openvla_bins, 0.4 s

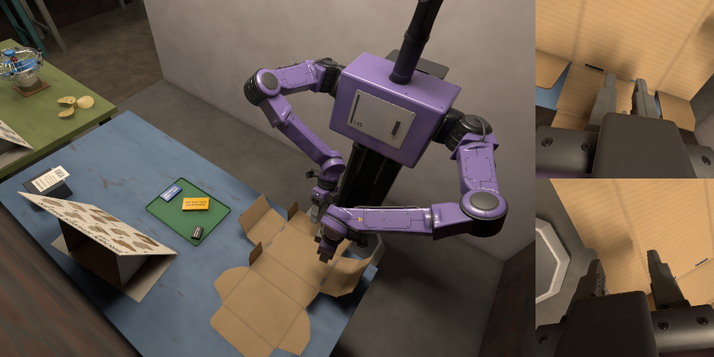R 186 139 1116, -13 90 42, -70 22 -68, 51. L 188 248 1002, -2 64 77, 45 -68 58, 21. Base. Camera 1017, 2 -64 -77

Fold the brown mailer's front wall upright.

142 136 139 124 105 113 138 125 131 134 127 144 149 58 128 128 128
